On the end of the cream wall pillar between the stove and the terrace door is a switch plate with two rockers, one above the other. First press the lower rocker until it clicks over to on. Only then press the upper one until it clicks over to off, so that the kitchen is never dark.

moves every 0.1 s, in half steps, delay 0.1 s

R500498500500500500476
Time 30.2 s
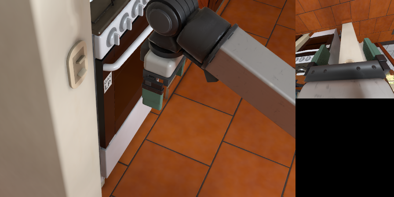C549 R511663396500600500456500410094e531622382

R497498500497506507500
R490500502493514518500
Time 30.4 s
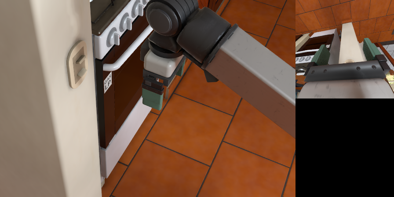C549 R511663396499600499455499411071e531622383

R483504505491520527500
R478506508490522531500
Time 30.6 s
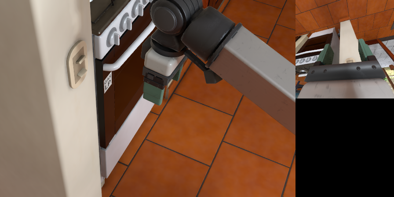C549 R510663396492600497451494413070e533622383

R474508510489524532500
R470508512488524534500
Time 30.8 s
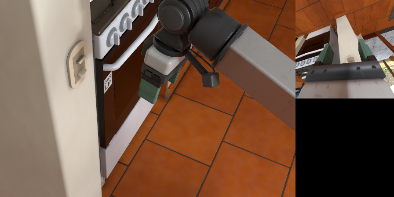C549 R507664398478597494444483419070e537625386

R469508513488524534500
R469508513489524532500
